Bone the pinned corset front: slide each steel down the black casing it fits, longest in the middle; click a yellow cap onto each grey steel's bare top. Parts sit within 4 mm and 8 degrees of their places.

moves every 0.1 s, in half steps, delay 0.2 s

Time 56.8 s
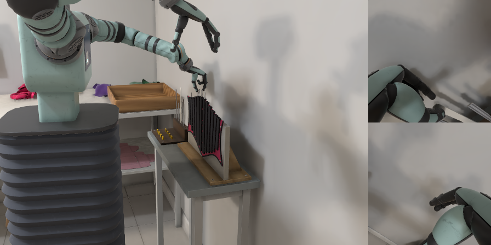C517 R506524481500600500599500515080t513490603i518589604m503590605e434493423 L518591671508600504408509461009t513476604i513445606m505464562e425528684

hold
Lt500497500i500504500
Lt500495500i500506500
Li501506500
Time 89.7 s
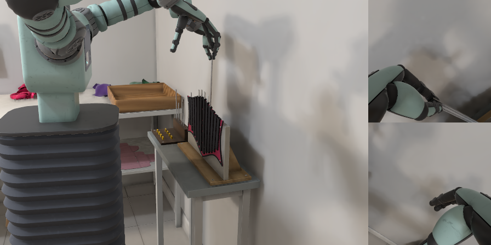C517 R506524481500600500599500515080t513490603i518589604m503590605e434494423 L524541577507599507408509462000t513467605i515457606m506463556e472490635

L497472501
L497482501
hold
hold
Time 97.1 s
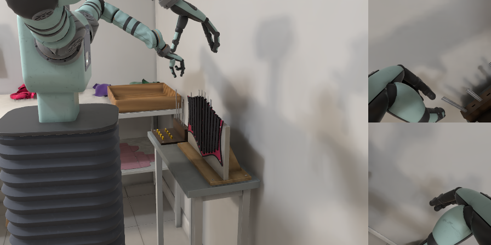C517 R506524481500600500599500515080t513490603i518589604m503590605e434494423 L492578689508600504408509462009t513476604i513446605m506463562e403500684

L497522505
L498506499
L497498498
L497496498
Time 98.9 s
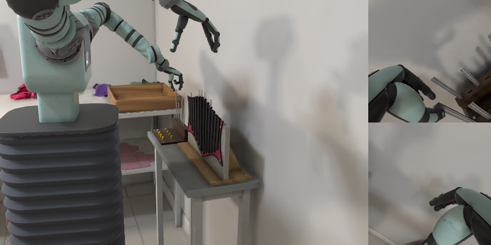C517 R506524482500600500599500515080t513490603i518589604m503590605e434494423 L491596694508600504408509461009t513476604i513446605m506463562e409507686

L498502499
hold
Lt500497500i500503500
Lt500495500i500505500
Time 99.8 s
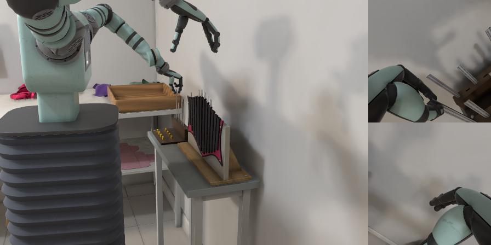C517 R506524481500600500599500515080t513490603i518589604m503590605e434494423 L491598694508600504408509461000t513470605i513451606m506463562e410508686

Lt500495500
Lt500497499i500504499
Lt501495498i501506498m500500497
hold
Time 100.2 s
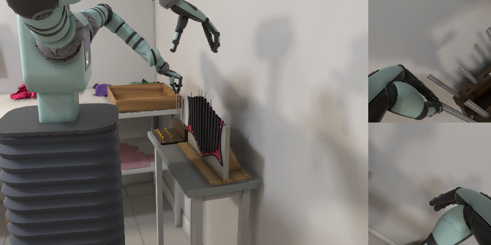C517 R506524481500600500599500515080t513490603i518589604m503590605e434494423 L491597694508600504408509461000t513467605i514456606m506463562e410508686

Lt500493498i501508498
L498494499m500500497
L498486499
L498474499
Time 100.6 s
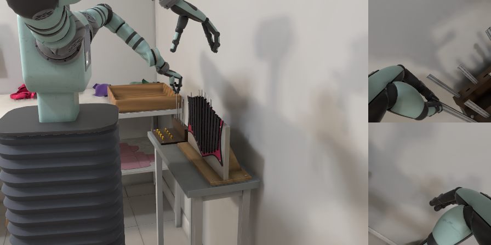C517 R506524482500600500599500515080t513490603i518589604m503590605e434494423 L491597694508600504408509461000t513467605i514456606m506463559e410508686

L497452498t501492497i501505498m500500498
L497430498
L498412499
L498400499
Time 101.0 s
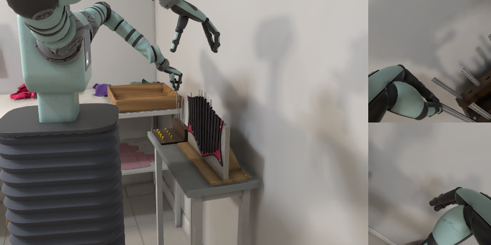C517 R506524482500600500599500515080t513490603i518589604m503590605e434494423 L491590694508600504408509461000t512468605i514458605m506463557e406503685

L498396496498500499500
L499396494
L501396488i501503499
L505398479
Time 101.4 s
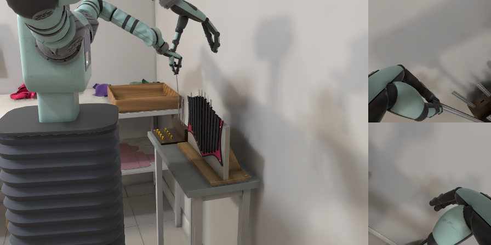C517 R506524481500600500599500515080t513490603i518589604m503590605e434494423 L491569694509600504408509461000t512469605i514459605m506463556e397497683

L508404464
L511410452
L516420438
L518432425497500501500t502491498
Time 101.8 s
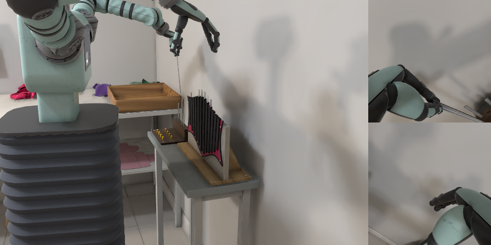C517 R506524482500600500599500515080t513490603i518589604m503590605e434494423 L492548688509600503408509461000t512468605i515459605m506463556e394494681

L522448415
L524462409498500499500
L523474407498500499500
L524484402e562494499
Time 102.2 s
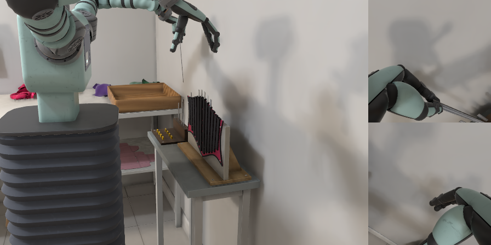C517 R506524481500600500599500515080t513490603i518589604m503590605e434494423 L497535671509600503408509461000t513468605i515458605m506463556e402494682

L525492401
L524496402498500499500
L522498401496502499500
L522496401
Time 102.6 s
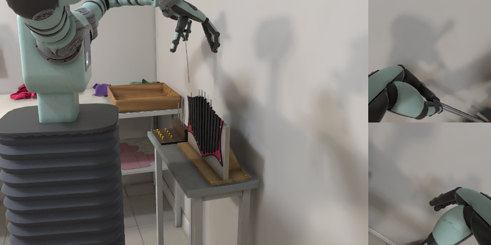C517 R506524481500600500599500515080t513490603i518589604m503590605e434494423 L503532650509600502408509461000t513468605i515458605m506463556e417493681

L523496404498500499500
L522498408498500499500
L516504424
L513508443498500499500
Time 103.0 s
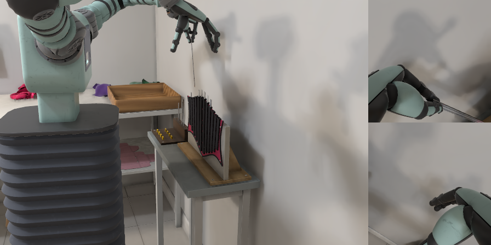C517 R506524481500600500599500515080t513490603i518589604m503590605e434494423 L509532628509600500408509461000t513468605i515458605m506463556e436491675

L506510467
L499512487
hold
hold
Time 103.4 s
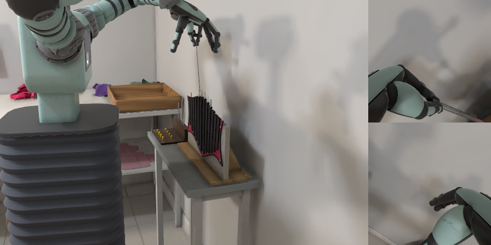C517 R506524481500600500599500515080t513490603i518589604m503590605e434494423 L511535617510600500408509461000t513467605i515458605m506463556e443491671

hold
hold
hold
hold
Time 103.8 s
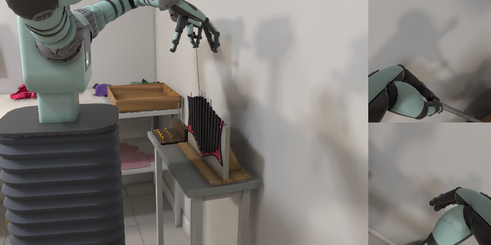C517 R506524481500600500599500515080t513490603i518589604m503590605e434494423 L511535617510600499408509461000t513467605i515458605m506463556e443491671

hold
L496498502
hold
hold
hold
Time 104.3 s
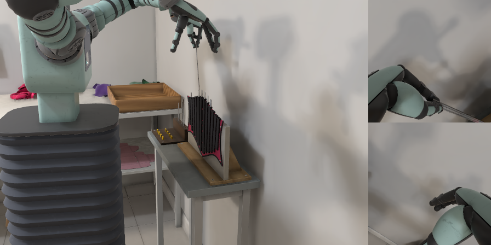C517 R506524481500600500599500515080t513490603i518589604m503590605e434494423 L511535617510600499408509461000t513467605i515457605m506463556e443491671

L493498500
L487500498
L482500497
L482500497
L488500499
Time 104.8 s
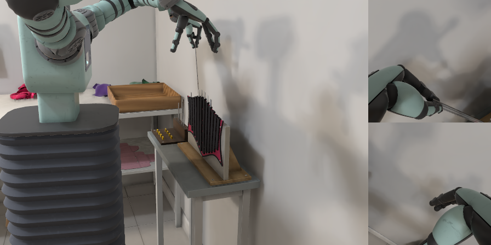C517 R506524481500600500599500515080t513490603i518589604m503590605e434494423 L510536617510600499408509461000t513467605i515457605m506463556e442491671

L496504499
L497510501
L497514501
L497514501
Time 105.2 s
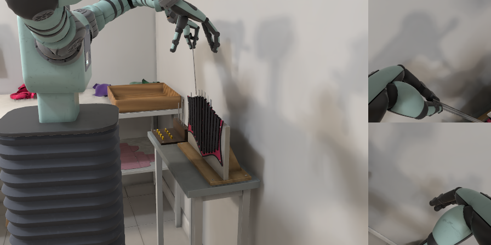C517 R506524481500600500599500515080t513490603i518589604m503590605e434494423 L508537617510600499408509461000t513467605i515457605m506463556e442491671

L498514499
L498510499
L497506501
hold
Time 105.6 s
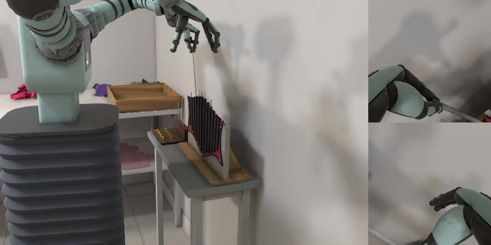C517 R506524481500600500599500515080t513490603i518589604m503590605e434494423 L508541616510600500408509461000t513467605i515457605m506463556e443493671

hold
hold
L506508502
L512522504
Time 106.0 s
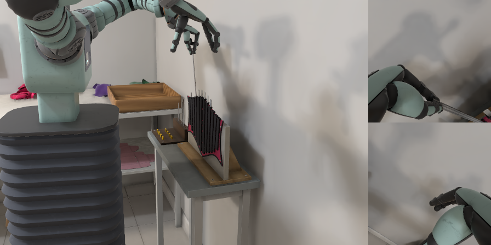C517 R506524481500600500599500515080t513490603i518589604m503590605e434494423 L508541616510600500408509461000t513467605i515457605m506463556e443493672

L513538502
L512552501
L506572499
L499588497
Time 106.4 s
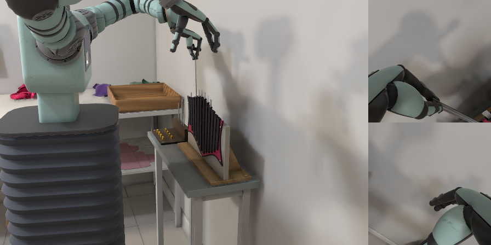C517 R506524481500600500599500515080t513490603i518589604m503590605e434494423 L511550617509600500408509461000t513467605i515457605m506463556e446498671

L498594496
L498592496
L499580497
L498562499
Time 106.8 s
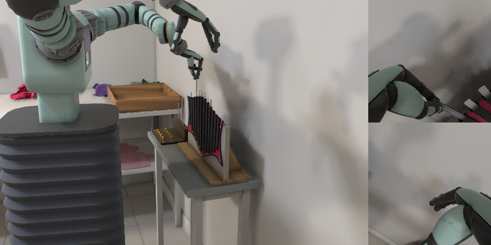C517 R506524481500600500599500515080t513490603i518589604m503590605e434494423 L512571616509600500408508461000t513467605i515457605m506463556e451510671

L500542500
L502526501
L500510500
hold
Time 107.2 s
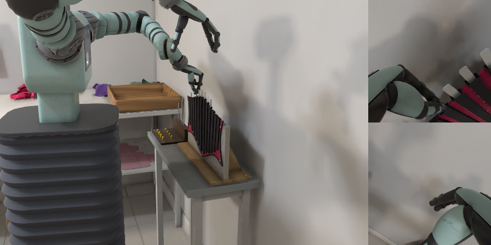C517 R506524481500600500599500515080t513490603i518589604m503590605e434494423 L512581615510600499408509461000t513468605i515458605m506463556e453517670

hold
L499498502t501496498i500502499
Lt500499500i500499500
Lt500501500
Lt500501500i500498501
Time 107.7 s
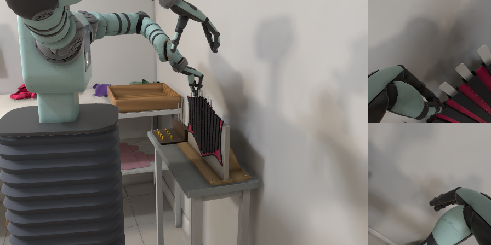C517 R506524481500600500599500515080t513490603i518589604m503590605e434494423 L512582615510600499408509461000t513469605i515458605m506463556e453517670

Lt500501500i500497501
Lt500502500i499495501
Lt500507499i498489500m500500502
Lt500508499i498487500m500500504
Lt500504499i499491499m500500505
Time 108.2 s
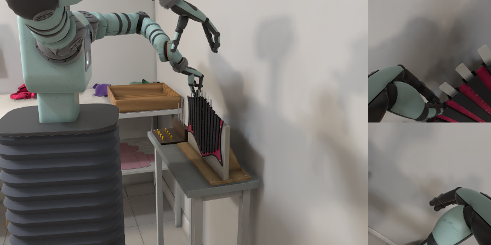C517 R506524481500600500599500515080t513490603i518589604m503590605e434494423 L512582615510600499408509461000t513471606i515456606m506463556e453517670

hold
Lt500499500
Lm499500502
L499490502
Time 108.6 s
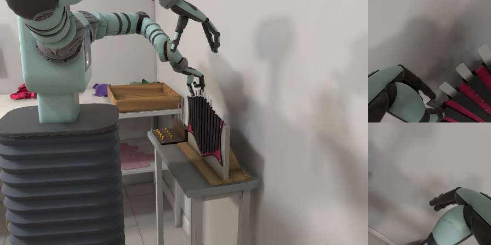C517 R506524481500600500599500515080t513490603i518589604m503590605e434494423 L512582616510600499408509461010t513477605i513445605m506463561e453517670

L499480502i499500500
L498466503e495472504
L494454508
L491452520
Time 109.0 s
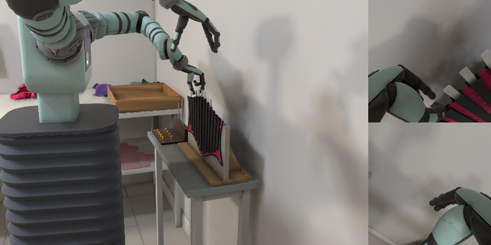C517 R506524481500600500599500515080t513490603i518589604m503590605e434494423 L513579616510600499408509461009t513476605i513445605m505463562e453516670

L487460540
L482476565502500501500
L477490586
L474500594502500501500
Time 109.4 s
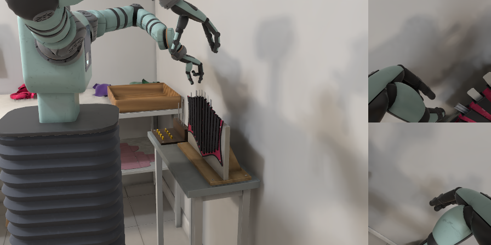C517 R506524481500600500599500515080t513490603i518589604m503590605e434494423 L510570624510600500408509461009t513476605i513445605m505463562e443508675

L473506596
L475514597504500501500
L475522592
L477534586
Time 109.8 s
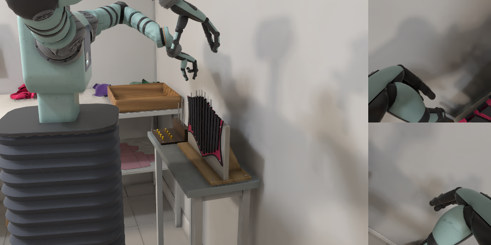C517 R506524481500600500599500515080t513490603i518589604m503590605e434494423 L505572646509600502408509461009t513476605i513445605m505463562e426506683

L480548578502500501500
L481558562
L486566541e501516503
L491560523
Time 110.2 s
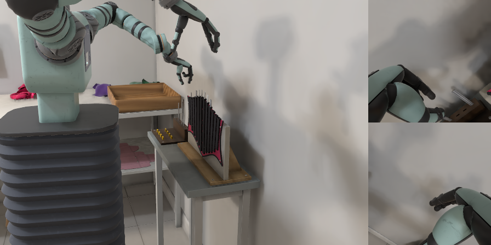C517 R506524481500600500599500515080t513490603i518589604m503590605e434494423 L501583662508600503408509462009t513476605i513445605m505463562e417508685

L497540508
L497522501
hold
hold
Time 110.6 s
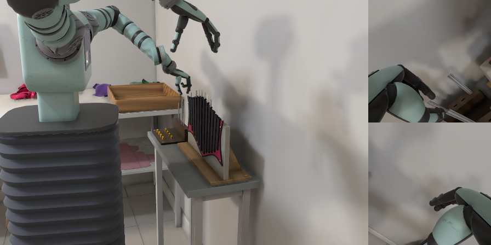C517 R506524482500600500599500515080t513490603i518589604m503590605e434493423 L500593666508600503408509462009t513476605i513445605m505463562e419511685

hold
hold
L498506499
L498518499
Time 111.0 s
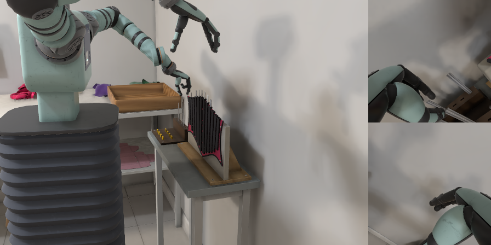C517 R506524481500600500599500515080t513490603i518589604m503590605e434493423 L500593666508600503408509462009t513476605i513445605m505463562e419511685

L497528501503500499500
L498532499
L498528499
L498520499
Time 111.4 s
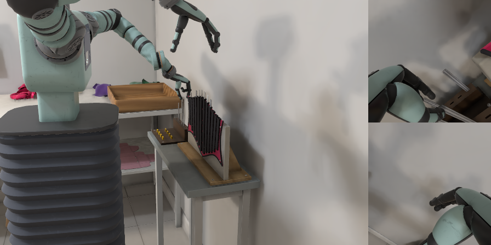C517 R506524481500600500599500515080t513490603i518589604m503590605e434493423 L500599666508600504408509462009t513476605i513445605m505463562e421515685

L497508501
L497500501
L498498499
Lt500496500i500503500
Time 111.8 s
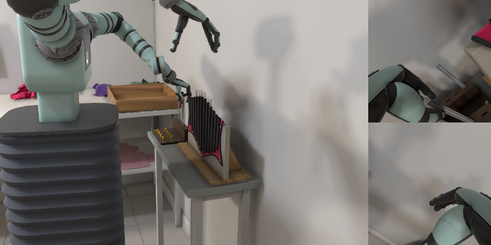C517 R506524481500600500599500515080t513490603i518589604m503590605e434493423 L500602666509600504408509462009t513476605i513445605m505463562e422517685

Lt500494500i501505500
Li501505500
Lt500494500i501505500
Lt500495500i500505500
Lt500495500i500505500
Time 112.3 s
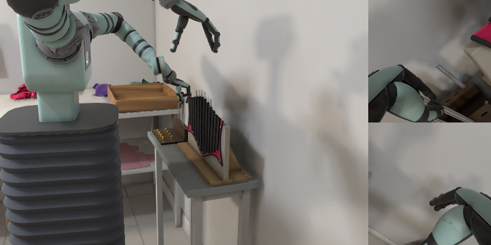C517 R506524481500600500599500515080t513490603i518589604m503590605e434493423 L500603666508600504408509462002t513471605i513449605m505463562e422517685

Lt500495500i501506500
Lt500498499i501504499
Lt500494498i501506498m500500499
Li500506497m501500497
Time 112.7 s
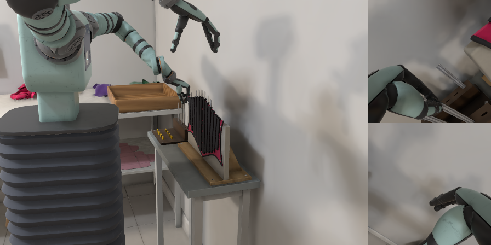C517 R506524481500600500599500515080t513490603i518589604m503590605e434493423 L500602666509600504408509462000t513466605i514454606m505463562e422517685

Li500503498
Li500502499m500500497
L497494501m500500497
L497486501t501493498
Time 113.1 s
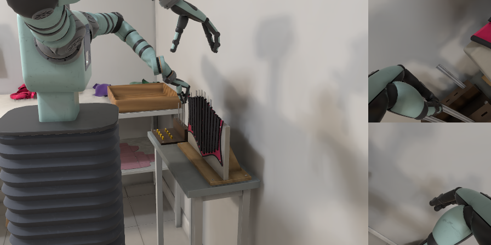C517 R506524481500600500599500515080t513490603i518589604m503590605e434493423 L500603666508600504408509462000t513468605i514457605m506463559e422517685

L498472499
L498448499m500500498
L498426499
L498408499
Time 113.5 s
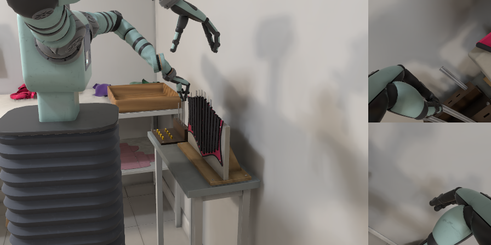C517 R506524482500600500599500515080t513490603i518589604m503590605e434493423 L500597666509600504408509462000t513468605i514457605m505463557e420514685

L499396497
L500392493
L500392486
L504394476
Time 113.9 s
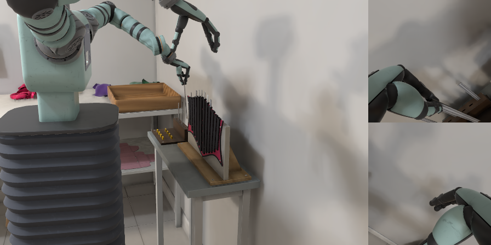C517 R506524481500600500599500515080t513490603i518589604m503590605e434493423 L500575665509600504408510462000t513467605i514457605m505463556e413504685

L507396468
L511402459
L514406449
L514414437502500501500t502492498i500501499e543478486
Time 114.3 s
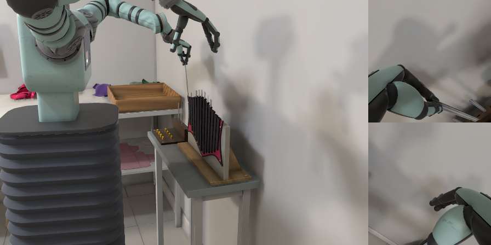C517 R506524481500600500599500515080t513490603i518589604m503590605e434493423 L501556660509600504408510462000t513467605i514457605m505463556e411499684

L517424426e556476483
L521436417502500501500e572480477
L523446411e582480469
L524456405502500501500e585474461
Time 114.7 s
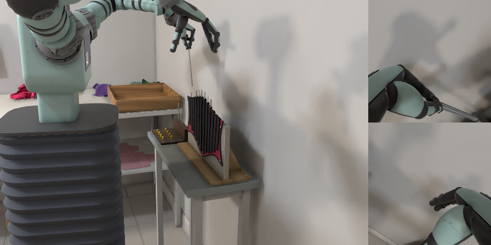C517 R506524481500600500599500515080t513490603i518589604m503590605e434494423 L506537643508600505408509462000t513467605i514457605m505463556e424493680

L524466402
L525476401503500499500
L526484399
L524488398
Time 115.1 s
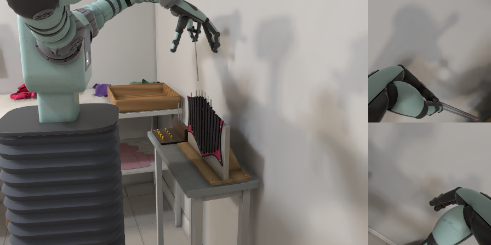C517 R506524481500600500599500515080t513490603i518589604m503590605e434494423 L511530624507600506408509462000t513467605i514457605m505463556e438489673

L523494399500500500500
L526496399
L526498399503500499500
L525504401
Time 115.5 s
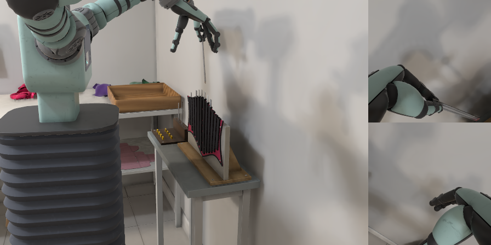C517 R506524481500600500599500514080t513490603i518589604m503590605e434494423 L518528598506599508408509461000t513467605i514457605m505463556e459483653

L522508401
L522518408501502498500
L520532422
L513544446
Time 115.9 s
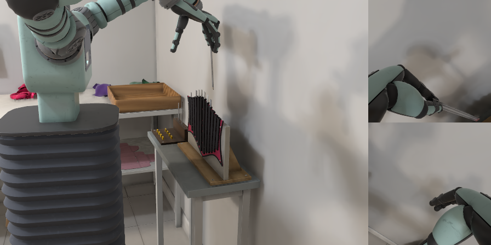C517 R506524481500600500599500514080t513490603i518589604m503590605e434494423 L524531576506599510408510462000t513467605i514457605m505463556e470481632

L507548468
L501540488
L497528501
L498514503
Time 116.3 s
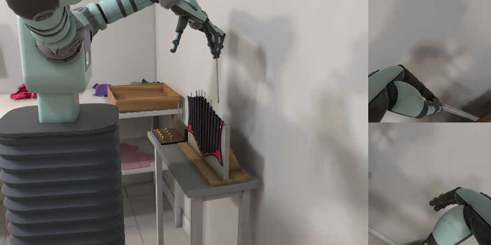C517 R506524481500600500599500515080t513490603i518589604m503590605e434494423 L527541567506599510408510462000t513467605i514456606m505463556e474486623

hold
L496496502500500500500
hold
hold
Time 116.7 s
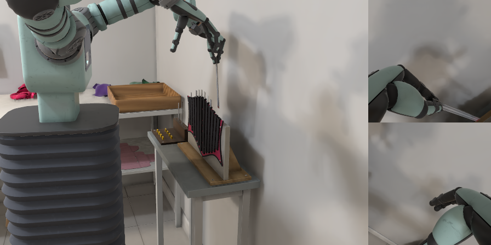C517 R506524481500600500599500515080t513490603i518589604m503590605e434494423 L527543567507599510408510462000t513467605i514456606m505463556e475487623

L489498502
L482498502
L477498501
L477500501
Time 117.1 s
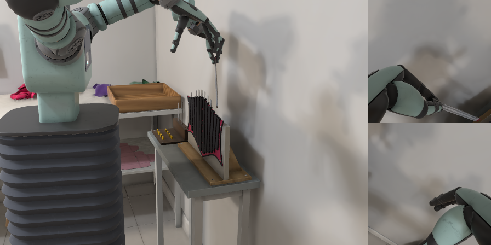C517 R506524481500600500599500515080t513490603i518589604m503590605e434494423 L525543567507599510408510462000t513467605i514456606m505463556e474487623

L484502501
L493508503
L496514502
L498518503e507518500
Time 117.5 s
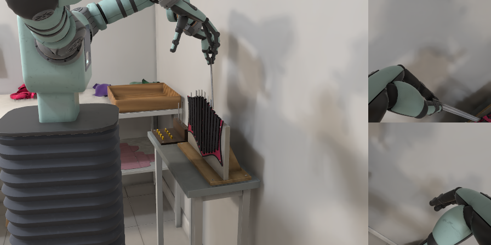C517 R506524481500600500599500515080t513490603i518589604m503590605e434494423 L522545567507599510408510462000t513467605i514456606m505463556e474486624

L498516503e507518500
L497510505
L495504504
hold
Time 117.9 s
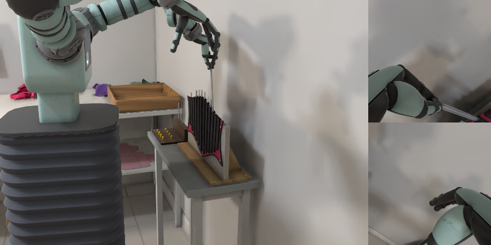C517 R506524481500600500599500515080t513490603i518589604m503590605e434494423 L522548568507599510408510462000t513466605i514456606m505463556e475489624

hold
hold
L506506502
L514516505
L517528507
